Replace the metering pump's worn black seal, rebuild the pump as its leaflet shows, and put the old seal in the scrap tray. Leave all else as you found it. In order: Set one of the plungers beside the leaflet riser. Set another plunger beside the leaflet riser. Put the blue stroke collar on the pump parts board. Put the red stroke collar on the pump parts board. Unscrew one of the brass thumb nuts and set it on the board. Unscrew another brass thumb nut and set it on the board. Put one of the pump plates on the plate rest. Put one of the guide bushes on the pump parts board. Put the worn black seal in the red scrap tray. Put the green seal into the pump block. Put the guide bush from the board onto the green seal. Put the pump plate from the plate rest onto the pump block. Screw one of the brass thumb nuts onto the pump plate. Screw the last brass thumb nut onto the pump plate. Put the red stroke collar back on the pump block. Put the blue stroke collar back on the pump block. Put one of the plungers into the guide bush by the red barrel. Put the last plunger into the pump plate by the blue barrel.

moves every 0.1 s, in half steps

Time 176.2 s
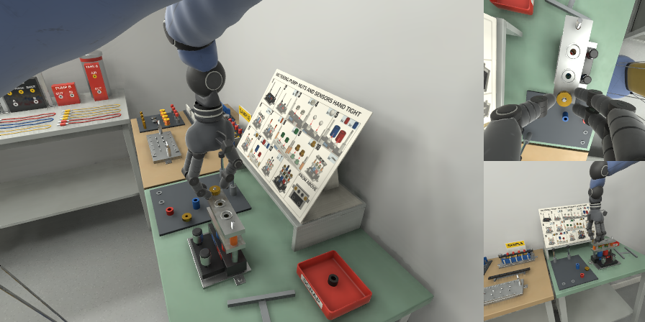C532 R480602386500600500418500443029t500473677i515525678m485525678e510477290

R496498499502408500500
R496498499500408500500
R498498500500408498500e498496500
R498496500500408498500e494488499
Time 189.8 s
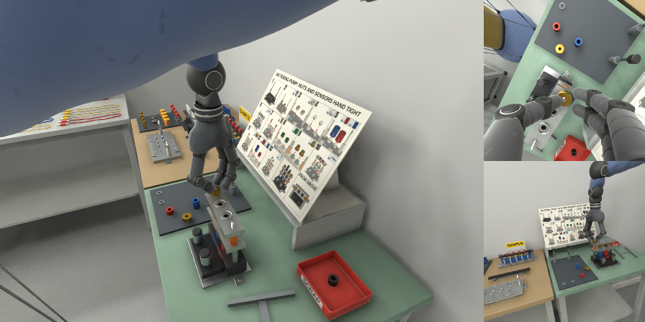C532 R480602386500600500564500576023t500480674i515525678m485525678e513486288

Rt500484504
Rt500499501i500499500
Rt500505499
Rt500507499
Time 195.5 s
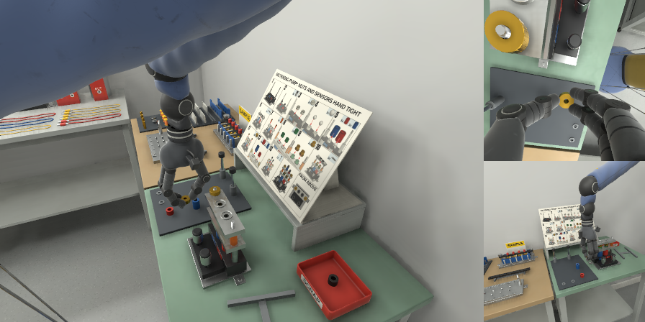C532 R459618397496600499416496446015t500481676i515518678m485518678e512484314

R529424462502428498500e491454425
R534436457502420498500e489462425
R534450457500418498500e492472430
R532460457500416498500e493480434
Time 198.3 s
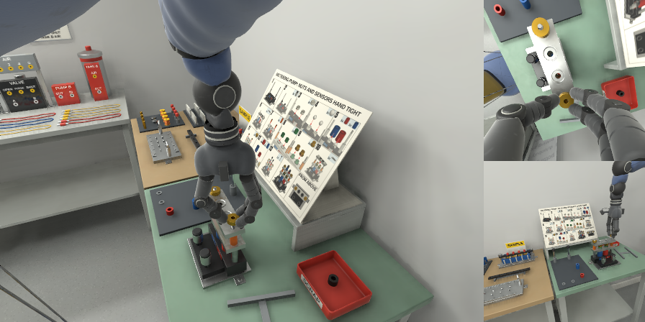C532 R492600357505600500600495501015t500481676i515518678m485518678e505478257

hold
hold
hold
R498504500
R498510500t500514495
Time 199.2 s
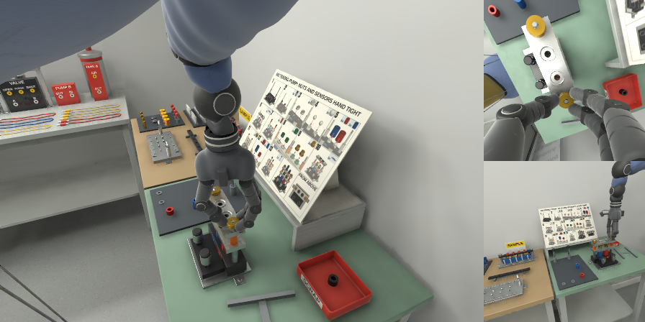C532 R492603357505600500600495492015t500481677i515518678m485518678e506480258

R498502502500576500500
R498502502500588500500t500513495i500490497m500490496e504504511
R500500502498594502500
R500500502498596502500e505508507
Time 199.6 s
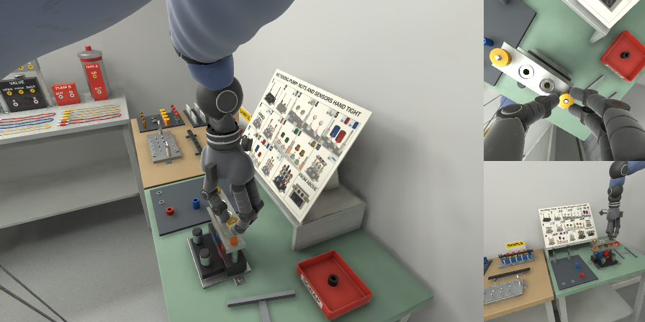C532 R492603357505600497581495442015t500480677i515518678m485518678e507479261

R500502500500596500500
R500500500500598500500e503510496
R500500500498598500500
R500500500498598500500
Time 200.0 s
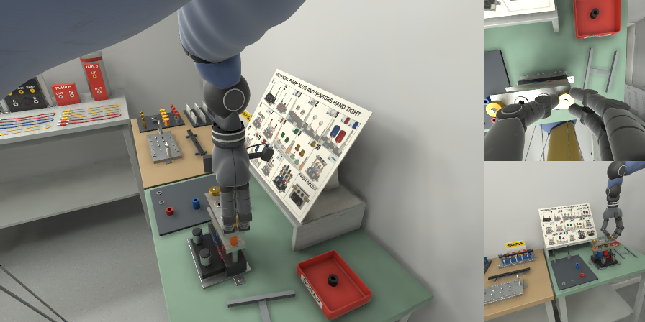C532 R493603358501600495512495401015t500480677i515518678m485518678e507480262

R498500498500596500500e502518486
R498500498500596500500
R498500498498598500500e503518482
R499500496498598502500
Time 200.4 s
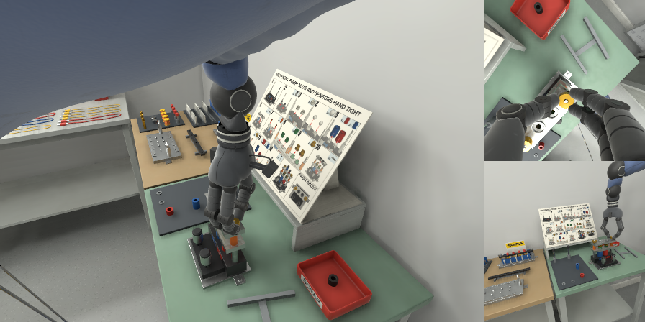C532 R493603358497600496442495419015t500480677i515518678m485518678e508483259

R499500496500596502500e500522474
R499500496500596500500
R496500497500598500500e498520475
R496500497500596500500
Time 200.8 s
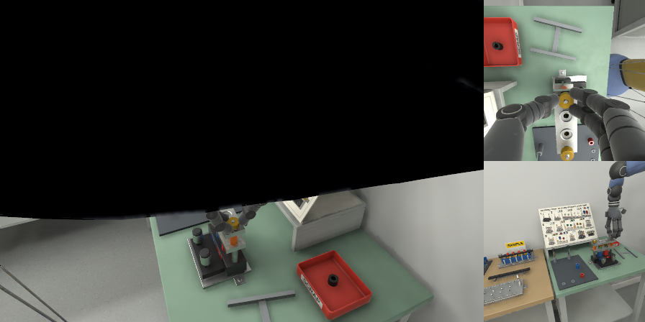C532 R493603357495600499402495479015t500480677i515518678m485518678e508487254

R496500497498594500500
R496500497498594502500e500520478
R494500497500594502500
R494498497500594500500e496516475
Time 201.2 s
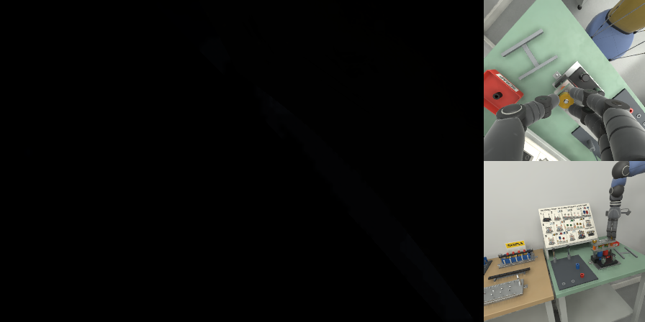C532 R493603357495600503413494549015t500480677i515518678m485518678e507491250

R494500497500592500500
R494500499500590500500e498512486
R494498499500590500500
R494498499500590500500
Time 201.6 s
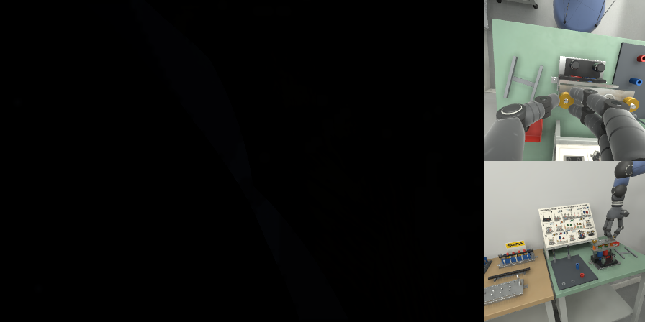C532 R493603356498600505465494594015t500481677i515518678m485518678e507492248

R494500499500588502500e499506496
R494500501500588502500
R494498501498588500500
R496498501498588500500e503502507
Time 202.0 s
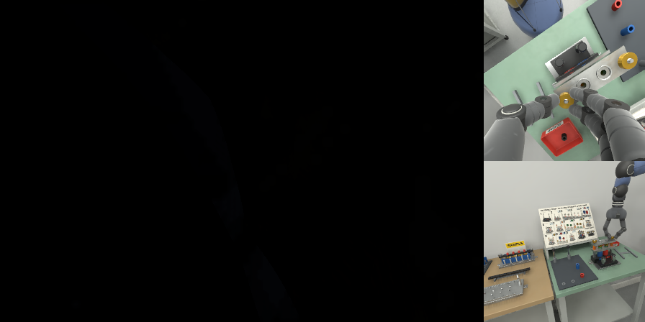C532 R492603356502600505532495595015t500481676i515518678m485518678e507492248

R496500501500582500500t500507497i500495498m500495498
R496498501500574500500t500501500i500499500m500500501e501500504
R496498499500554500500t500499500i500501500m500502500
Rt500497500i500503500m500503500
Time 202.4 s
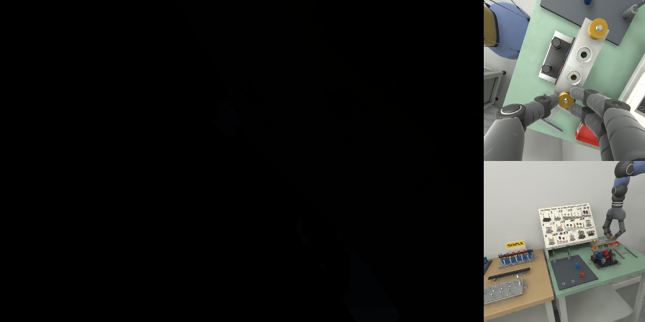C532 R492603357504600504576494565018t500479677i515519678m485520678e508491251

R498500500500504500500t500496500i500504500m500503500
Rt500495500i500505500m500505500
Rm500503500
R496496501500496500500m500502500
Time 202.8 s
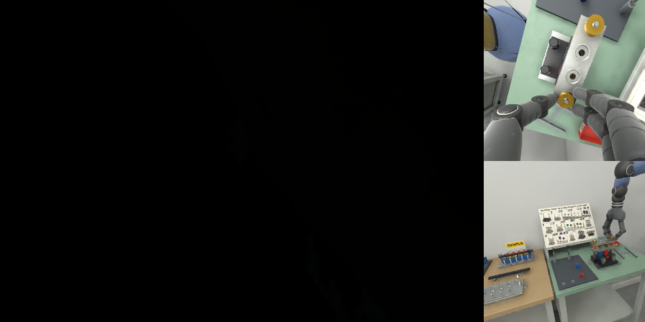C532 R492604356504600504577495563027t500474677i515524678m485524678e508492251

R496492501498474500500m500501500
R498490502498448502500e498500500
R500492502498426502500e496494497
R500494502496416501500
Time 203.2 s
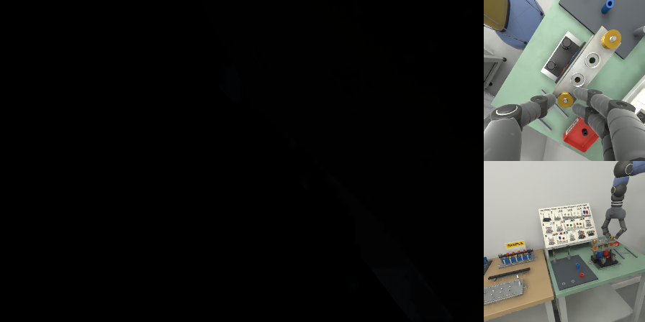C532 R492603357502600503550496587029t500474677i515525678m485525678e508490251

R500496502496412501500
R500496502498408500500e499498504
R498496500498408500500
R496496499498408500500
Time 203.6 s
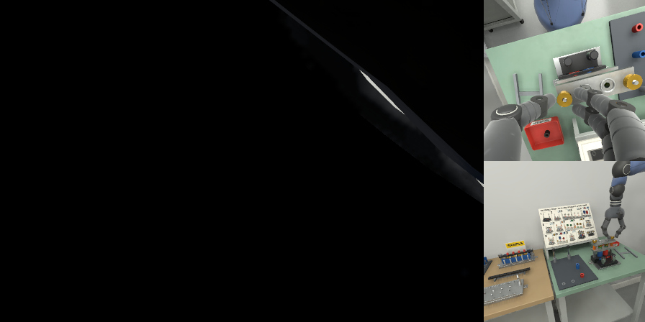C532 R493602357500600501483499599029t500474677i515525678m485525678e508489253

R496498501498408498500e502500502
R498498502500406498500e498494500
R498496502500406500500
R496496499500408500500e499500494
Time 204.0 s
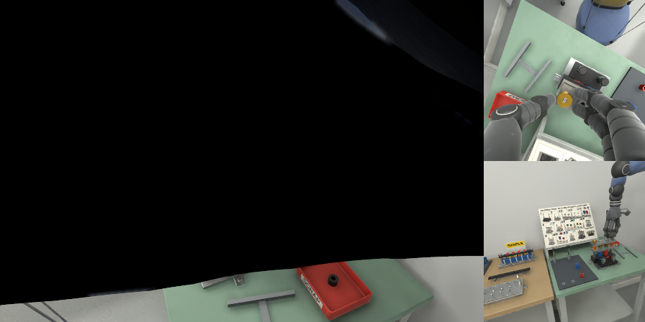C532 R492602357500600500422500563029t500474677i515525678m485525678e508487254

R498498500502408498500
R498498500502406498500e497502493
R496496501500406500500
R496496501500408500500e498498500
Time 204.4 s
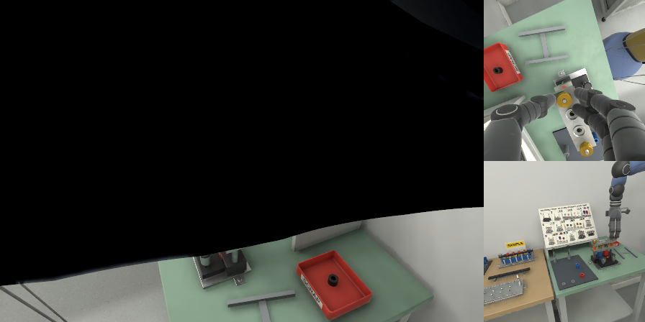C532 R492602357500600500400500496029t500474677i515525678m485525678e507487254

R496498501500408498500
R496498499500408498500e499498494
R498498500500408500500
R498496500502406500500e497500493
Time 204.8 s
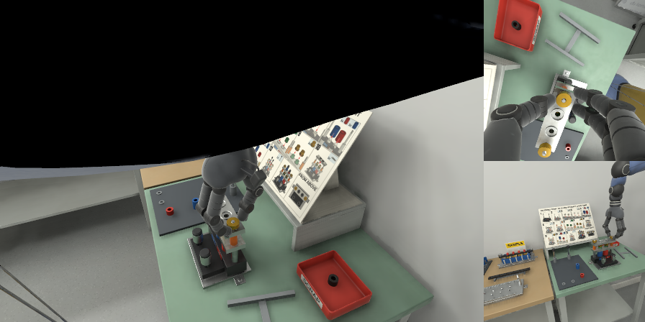C532 R492602357500600500421500438029t500474677i515525678m485525678e507485255

R496496501502406500500
R496496499500408498500
R498498500500408498500e499500496
R498498502502408500500
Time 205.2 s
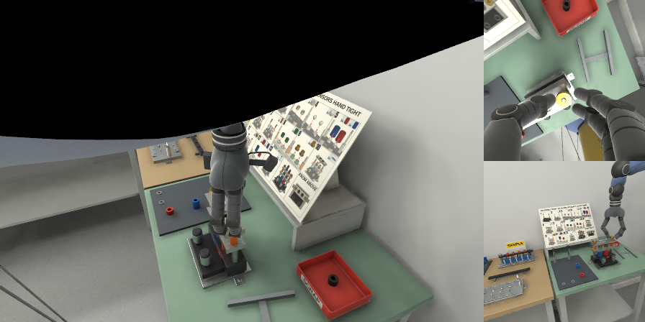C532 R493602357500600500490500400029t500474677i515525678m485525678e507484255

R496496501500408500500e501502496
R496498499500406498500e498496498
R498500500500406498500
R496500499500408500500e501504496
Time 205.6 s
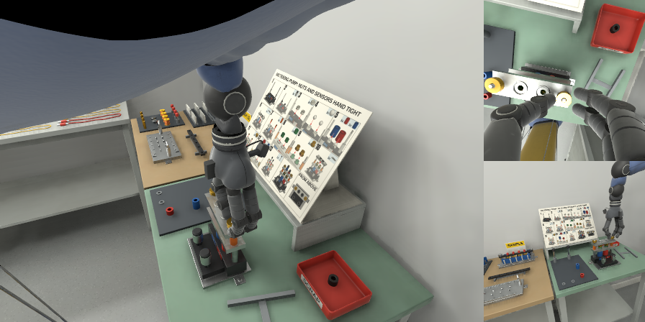C532 R493602357500600500558500419029t500474677i515525678m485525678e506483255

R496500501502412500500t500506500i500494500m500495500e499500496
R498500502502422500500
R498498500500444500500i500494500m500495500
R496498499500474500500t500500499i500494500m500495500
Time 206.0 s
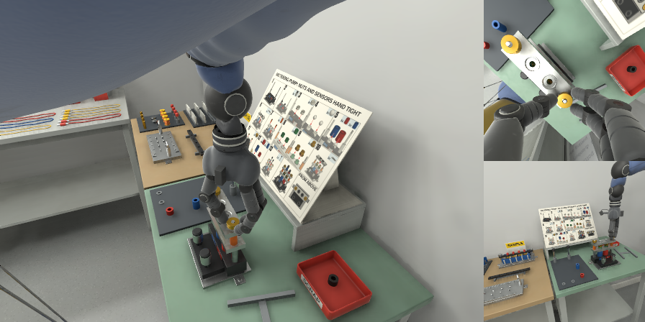C532 R492603357500600500593500464021t500477677i515520679m485520678e506482255

Rt500500499i500494500m500495500
R498498498t500502499i500499499m500499499
Rt500508498i500496498m500497498
R496496499500514500500t500513496i500494497m500495498
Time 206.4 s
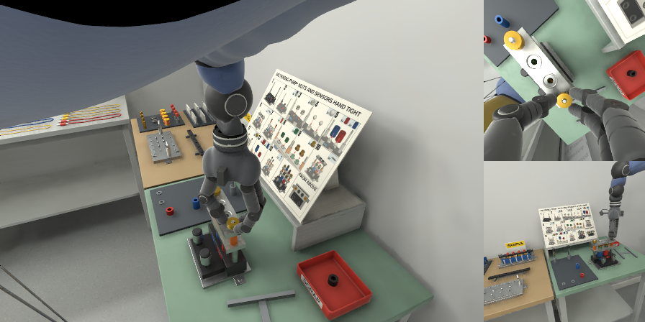C532 R493603357500600500594501466019t500476677i515517678m485518678e506483255

R496496499498540500500t500516494i500491496m500492497e500504498
R498498500498564500500i500490496m500492497
R498496500500582500500e499506494
R498496498500592500500
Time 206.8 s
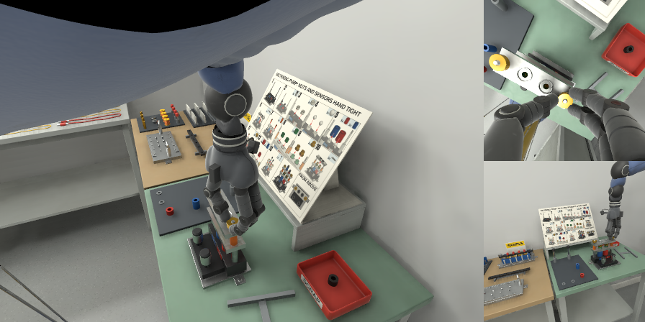C532 R492603357500600500571500429016t500479676i515517678m485517677e506483255

R498496498498596500500
R496496497498596500500e503512494
R496496497500594500500
R496496497500596500500e499508492
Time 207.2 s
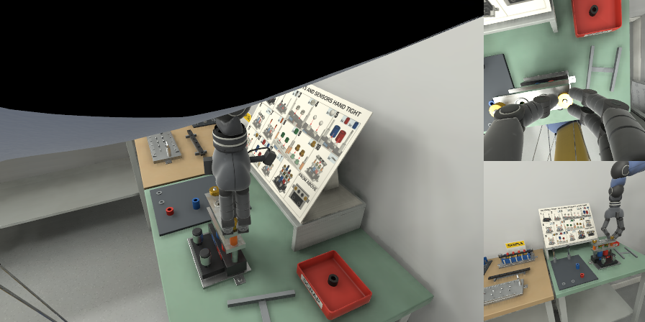C532 R493603357500600500507500400016t500478676i515517678m485516677e507485254

R496496497498596500500
R496496497498594500500e501506496
R496496497500594500500
R494496497500596500500e501510494
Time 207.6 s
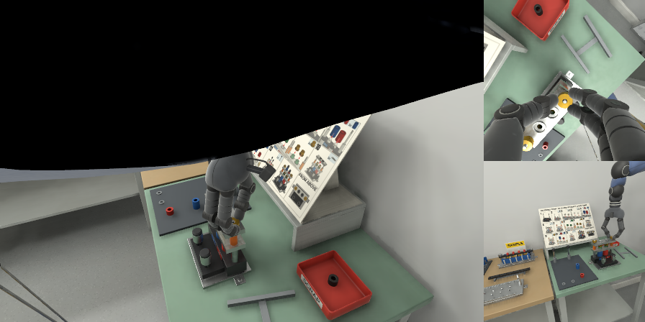C532 R493603357500600501439500420016t500478676i515516678m485516677e507486254

R494496497498596502500
R494496499498594502500
R494496499498594500500e503510494
R494494499500594500500e499504496
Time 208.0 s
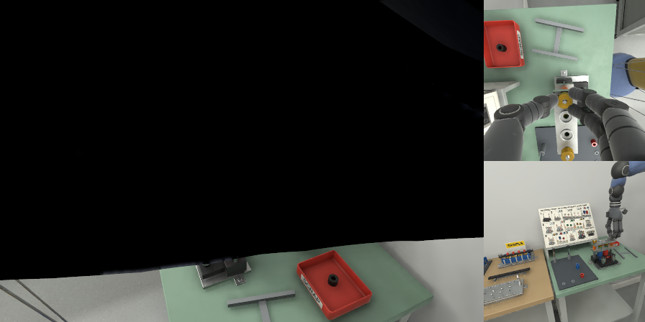C532 R493603357500600500402500480015t500478676i515516677m485517677e508487254

R494494501500594500500
R496496501500594502500e501508494
R496494501500594502500
R496494501498596500500
